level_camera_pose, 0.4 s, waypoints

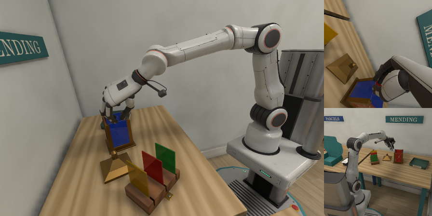R -201 285 570, -27 88 39, -87 -5 -48, 10, tips 22 53 174, 33 83 177, 9 85 176, -14 57 92, -30 55 83. Camera 473, -2 40 92, 100 5 0
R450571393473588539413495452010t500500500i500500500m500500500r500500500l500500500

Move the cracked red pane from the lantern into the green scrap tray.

R451569415472588538412492452021t499492503i501505501m500503502r500500502l500500502
